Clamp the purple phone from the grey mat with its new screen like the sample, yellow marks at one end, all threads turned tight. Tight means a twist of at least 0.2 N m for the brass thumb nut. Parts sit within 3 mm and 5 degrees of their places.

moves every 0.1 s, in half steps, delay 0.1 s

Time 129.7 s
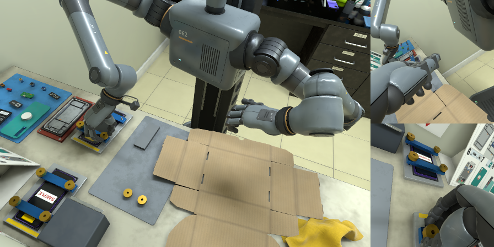C549 R437659376501600500411501455017t516530623i525563624m506565624r487540563e419563451 L550626362502597522587509452000t567405579i527419605m506415611r484421606e629628381

R497498500502618503500r500500497
R497498500501618502500
R497498502500618500500e518538450
R497498502502618499500r500501498
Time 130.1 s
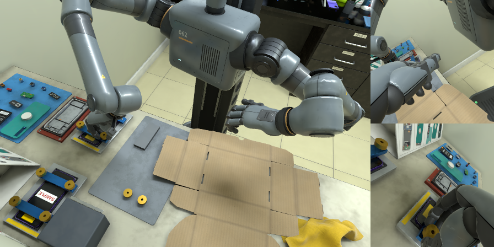C549 R437659376500600499414500552017t516530623i525563624m506565624r487540560e427571432 L550626362502597522587509452000t567405579i527419605m506415611r484421606e629628381

R498498504502618499500
R498498504502618499500
R498496507502616499500r500501499
R498496507500618500500e473530520
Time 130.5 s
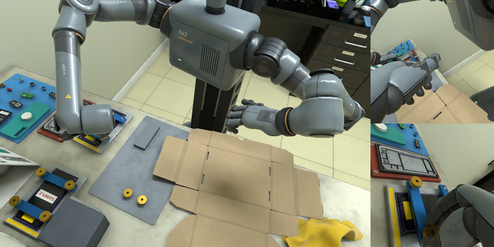C549 R436659376500600499486500599017t517530623i525563624m506565624r487541558e424581429 L550626361502597522587509452000t567405579i527419605m506415611r484421606e629628381

R499496506500618500500
R499496506502618499500r500501499
R499496506502618499500
R499496506500618500500
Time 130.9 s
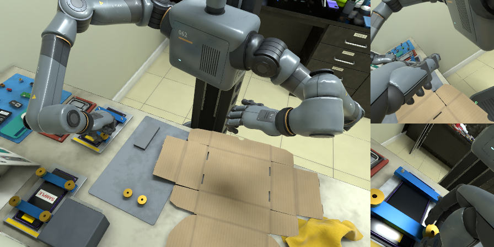C549 R436659377499600500568501573017t516530623i525563624m506565624r486542557e416585439 L550626361502597523587509452000t567405579i527419605m506415611r484421606e629628381

R501496504499618498500
R501496504499618498500
R501496502499618498500
R503496500500620500500
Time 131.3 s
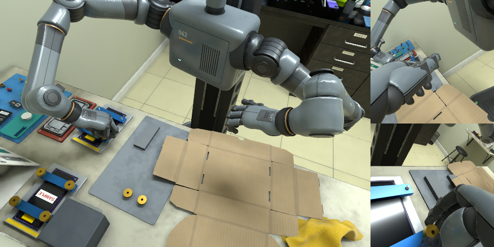C549 R436659377499600501600501505017t516530623i525563624m506566624r486543557e410584454 L550626362502597523587509452000t567405579i527419605m506415611r484421606e629628381

R502498499498620501500t504517494i499493498e495464591
R502498499497610500500t502508498i500497499m500495498
R502498499497598500500t499500500i500499500m500501500
R500498497500586500500t499499500i500501500
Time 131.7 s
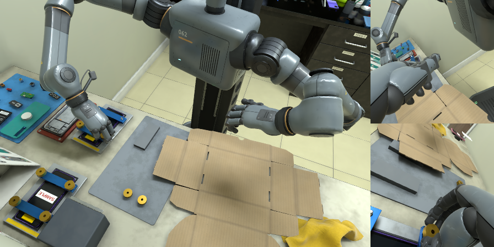C549 R437659377500600501561501421018t517530623i525564624m506566624r486543557e409575474 L550626362502597522587509452000t567405579i527419605m506415611r484421606e629628381

R500498497500556500500t499498500i500501500m500502500
Rt500498500i500502500m500502500
Ri500502500m500502500
Rt501499500m500501500
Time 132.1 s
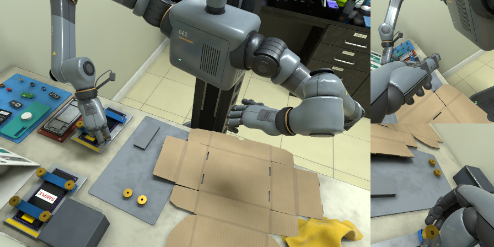C549 R437659377500600501532501405023t515527623i525565624m506568624r486543557e411569474 L550626362502597522587509452000t567405579i527419605m506415611r484421606e629628381

R500498500500496500500
R501498502500464500500
R498498504499428498500t500499500r500499502
R492500503499406498500t500499500e481558477
